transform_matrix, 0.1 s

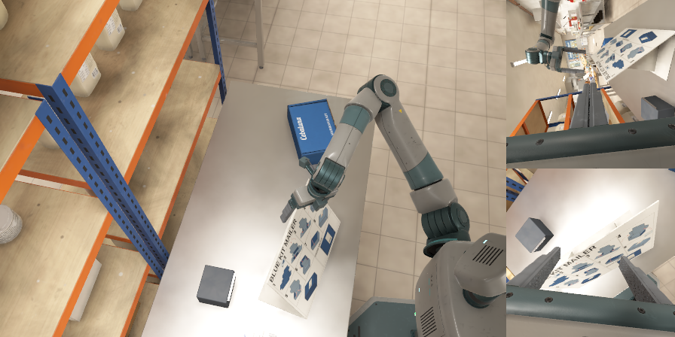R 501 -269 322, 26 0 -97, -84 -50 -22, 112. L 555 162 332, -12 -99 -12, 1 12 -99, 0. Base. Camera 529 353 1626, 9 -51 -86, -99 -10 -5
right matrix: 0.482 -0.838 0.257 0.501 -0.867 -0.499 -0.002 -0.269 0.130 -0.222 -0.966 0.322; gripper: 0.112
left matrix: -0.993 0.011 -0.119 0.555 0.120 0.119 -0.986 0.162 0.003 -0.993 -0.119 0.332; gripper: 0.000
base: 0.000 0.000 0.000

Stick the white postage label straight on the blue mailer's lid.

right matrix: 0.482 -0.838 0.257 0.501 -0.867 -0.499 -0.002 -0.267 0.130 -0.222 -0.966 0.322
left matrix: -0.993 0.011 -0.119 0.555 0.120 0.118 -0.986 0.164 0.003 -0.993 -0.118 0.332
base: 0.000 -0.004 -0.001
